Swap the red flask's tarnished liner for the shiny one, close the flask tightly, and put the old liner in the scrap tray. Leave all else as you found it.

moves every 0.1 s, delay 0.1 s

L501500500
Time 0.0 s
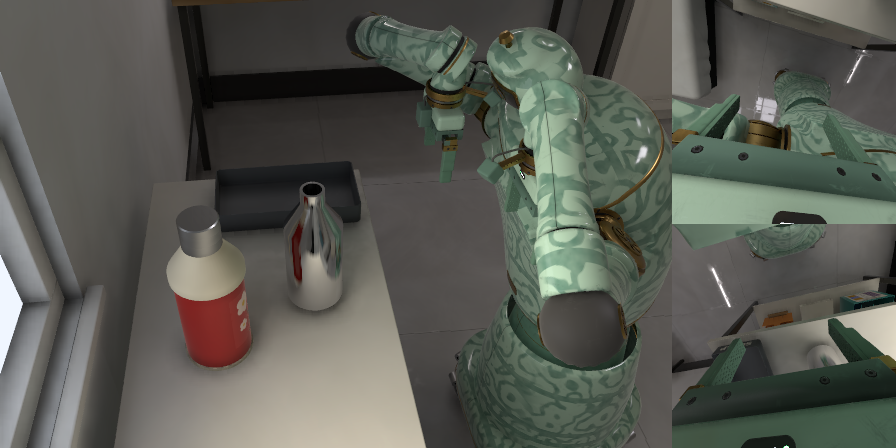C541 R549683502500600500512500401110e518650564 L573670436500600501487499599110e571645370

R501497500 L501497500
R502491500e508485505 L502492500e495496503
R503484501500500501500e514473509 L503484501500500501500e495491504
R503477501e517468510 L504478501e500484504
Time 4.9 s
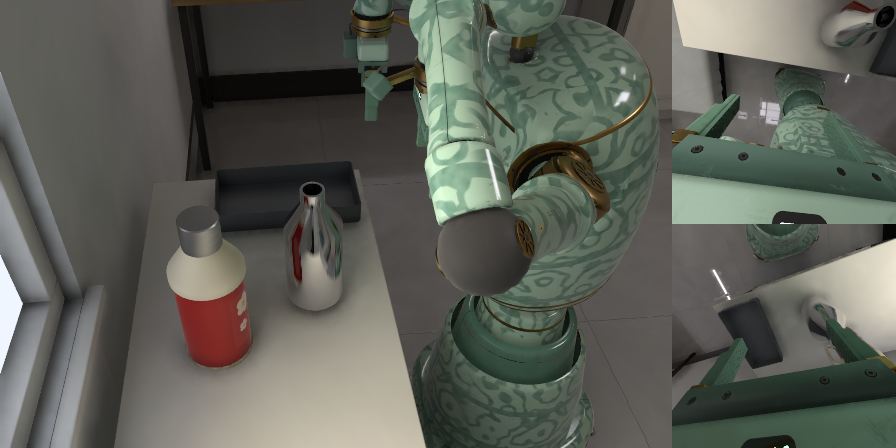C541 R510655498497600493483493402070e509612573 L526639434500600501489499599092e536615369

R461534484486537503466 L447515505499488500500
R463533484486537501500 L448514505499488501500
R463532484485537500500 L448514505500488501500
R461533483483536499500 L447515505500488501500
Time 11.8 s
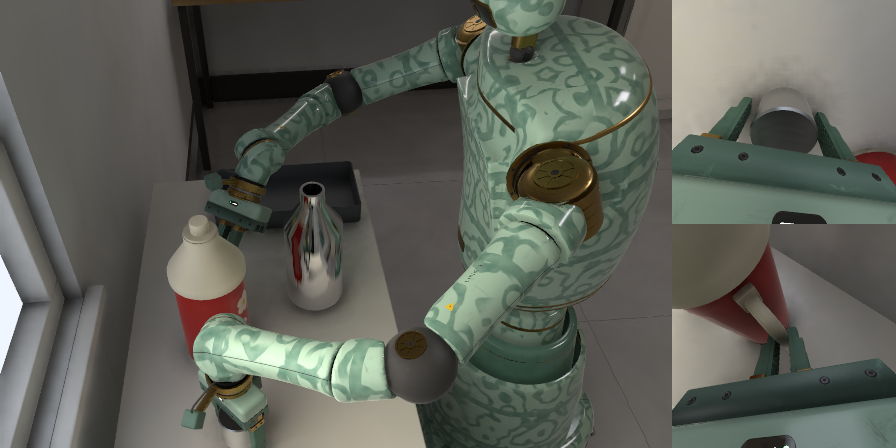C541 R446715465464572441415500552013e505680559 L461742396501600500428500569092e527667372

L501489501
L500473501
L498458501
L496451503
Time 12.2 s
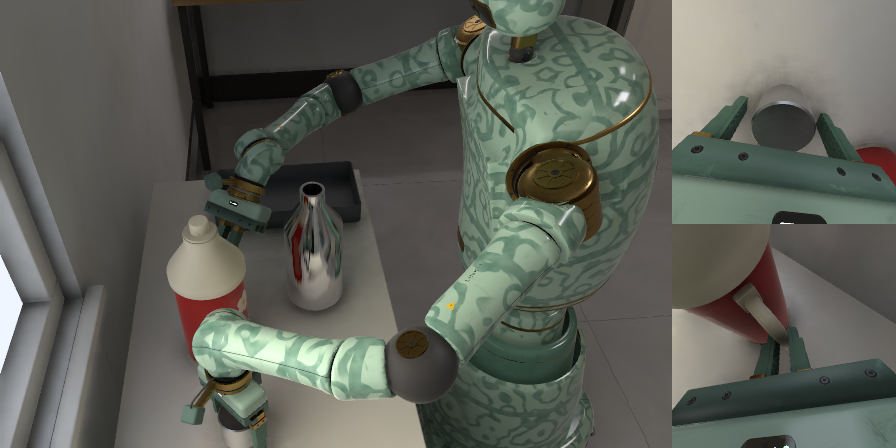C541 R446715465464572441415500552013e505680559 L461735396500600500428500569092e527662370

L490450508500499500500
L481451513
L474454518500499500500
L471456521499498500500
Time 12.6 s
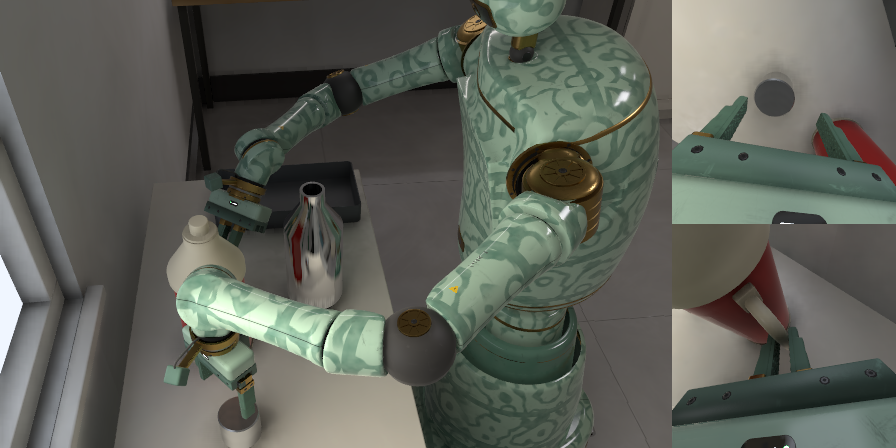C541 R446715465464572441415500552013e505680559 L454712402500600500427500568092e521652374

L472457523
L473456525500498500500
L478456528
L484455531500498500500
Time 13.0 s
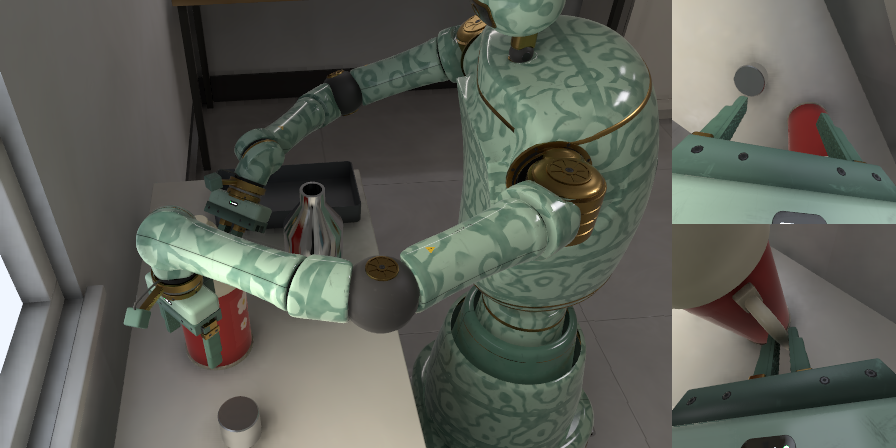C541 R446715465464572441415500552013e505680559 L444696411501600500425500566092e511642388

L491455533
L498455535500499501500
L504457536500499501500
L509458537500498500500
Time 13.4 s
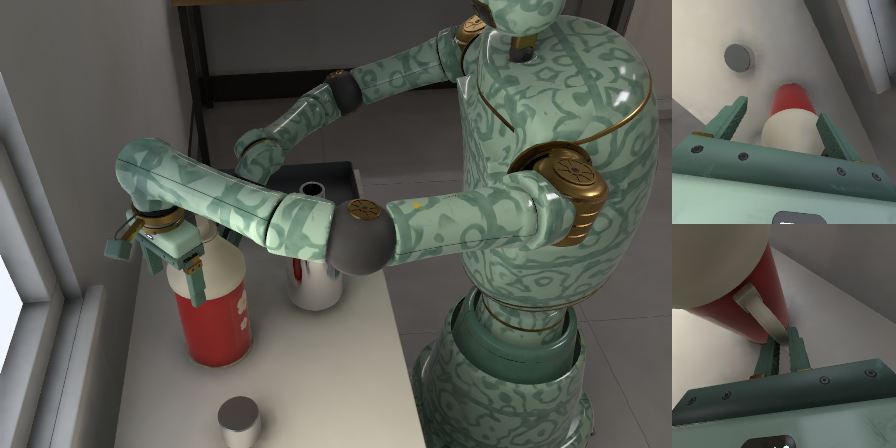C541 R446715465464572441415500552013e505680559 L442677425500600500424500565092e508631398

L512467538500498500500
L513480537500498500500e497493513
L510498528
L505515514500499500500
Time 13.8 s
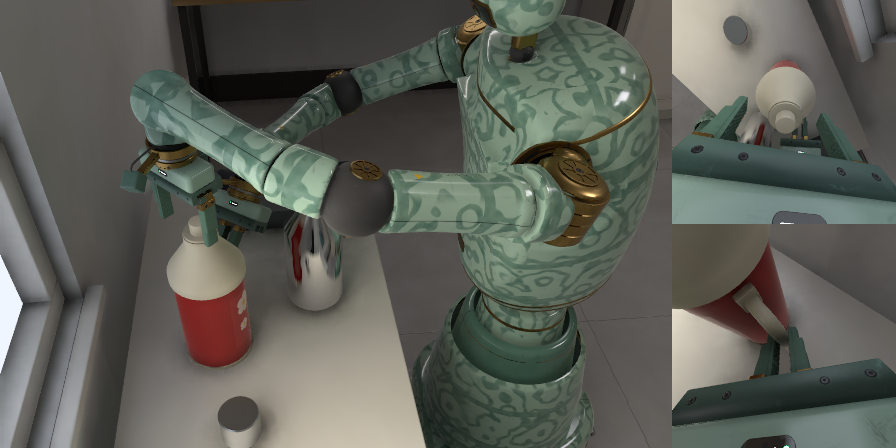C541 R446715465464572441415500552013e505680559 L446666440500600500422500563092e507627404

L502519504
L501511499
hold
L501499500
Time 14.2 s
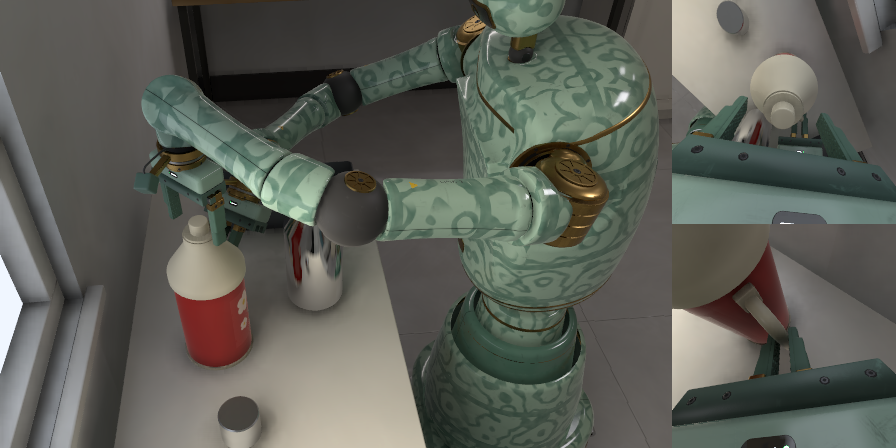C541 R446715465464572441415500552013e505680559 L447672442500600500422500563092e506630403

hold
hold
hold
L501498500
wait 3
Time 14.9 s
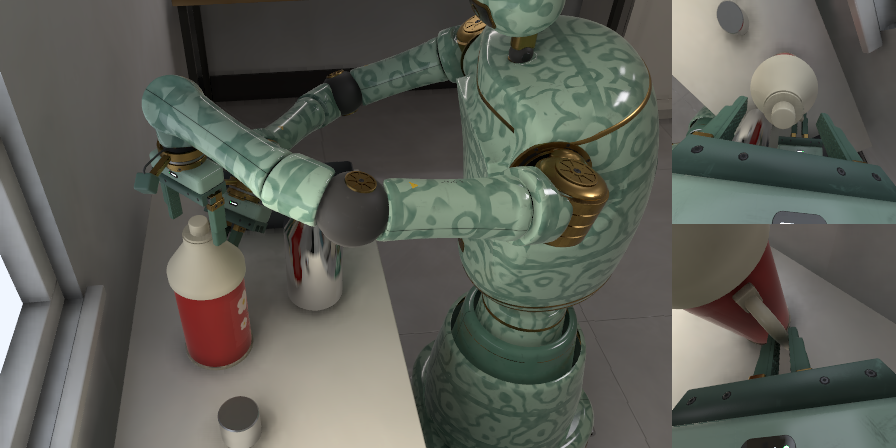C541 R446715465464572441415500552013e505680559 L447671442500600500422500563092e506630403

L501500500500500500460
L501499500500500500460
L501499500500500500460
L501499500500500500460
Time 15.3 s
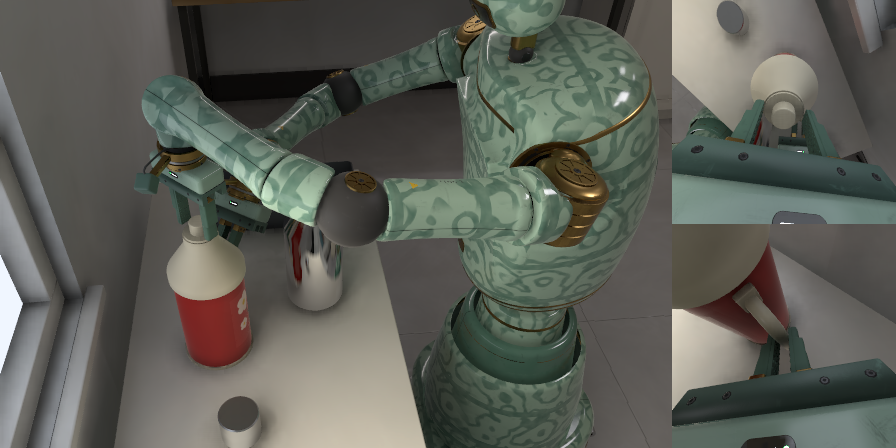C541 R446715465464572441415500552013e505680559 L447671442500600500422500563034e506630403

L501500500500500500466
hold
L501495500
L501486500
L501474500
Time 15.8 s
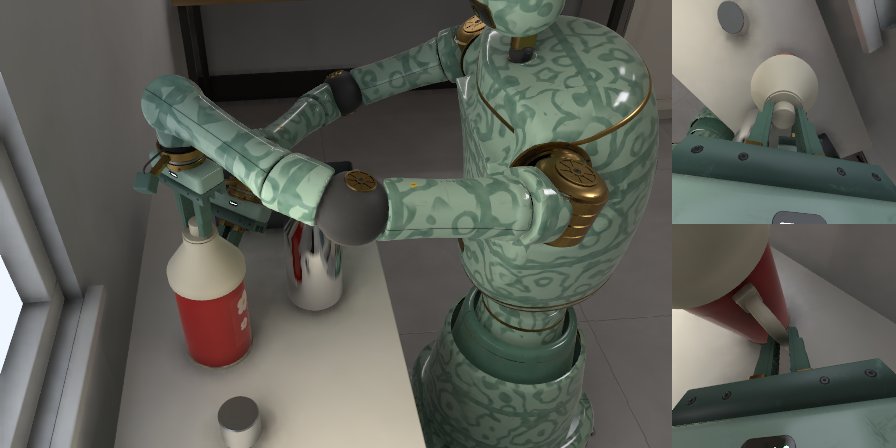C541 R446715465464572441415500552013e505680559 L447670442500600500422501563028e507629403

L501465500
L505472491500498500500
L513487474500494500500
L521506462500492500500
